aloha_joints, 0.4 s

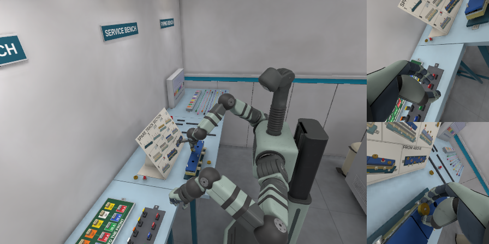R joints 134 -17 39 87 74 -39 66, 487 -98 84, 0 0 -100, 19 -98 0, 17, tips -1 24 102, 20 52 104, 7 55 105, -9 36 47. L joints 146 84 63 112 78 -14 -83, 428 374 152, 0 0 -100, -90 43 0, 24, tips 13 -21 104, 19 -57 105, 5 -57 105, -8 -34 55. Torso joints 672. Base. Camera 234 893 842, 26 -84 -48, -96 -26 -6
[2.552, 1.466, 1.104, 1.950, 1.356, -0.236, -1.444, 0.29, 0.013, -0.021, 0.104, 0.019, -0.057, 0.105, 0.005, -0.057, 0.105, -0.008, -0.034, 0.055, 2.333, -0.296, 0.676, 1.517, 1.298, -0.683, 1.145, 0.21, -0.001, 0.024, 0.102, 0.020, 0.052, 0.104, 0.007, 0.055, 0.105, -0.009, 0.036, 0.047, 0.672, 0.000, 0.000, 0.000]

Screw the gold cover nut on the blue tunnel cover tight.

[2.552, 1.466, 1.104, 1.952, 1.357, -0.236, -1.443, 0.30, 0.013, -0.021, 0.104, 0.019, -0.057, 0.105, 0.005, -0.057, 0.104, -0.008, -0.034, 0.055, 2.334, -0.295, 0.675, 1.516, 1.294, -0.683, 1.140, 0.46, 0.012, 0.014, 0.104, 0.020, 0.063, 0.105, 0.006, 0.065, 0.105, -0.009, 0.034, 0.052, 0.672, 0.000, 0.000, 0.000]
